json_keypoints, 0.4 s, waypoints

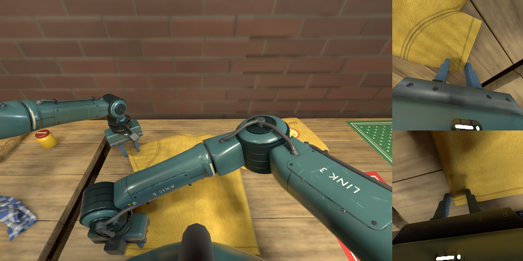R 254 162 834, 0 0 -100, 1 -100 0, 37. L 558 247 834, 1 -1 -100, -54 84 -1, 36. Base. Head 0 42. Camera 112 -1 1342, 74 0 -67, 0 -100 0
{"right": {"points": [253.8, 162.6, 953.9, 253.7, 190.5, 833.8, 254.1, 133.9, 834.0]}, "left": {"points": [557.1, 248.7, 953.8, 543.1, 271.0, 833.5, 573.0, 223.7, 834.2]}, "base": [0.0, 0.0, 0.000], "head": [0.001, 0.733]}

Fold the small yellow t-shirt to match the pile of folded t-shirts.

{"right": {"points": [254.8, 157.4, 949.0, 254.2, 182.7, 829.1, 254.5, 133.4, 828.8]}, "left": {"points": [559.9, 245.0, 950.8, 547.0, 265.0, 830.7, 573.2, 223.6, 831.0]}, "base": [-0.3, -0.1, 0.000], "head": [0.001, 0.736]}
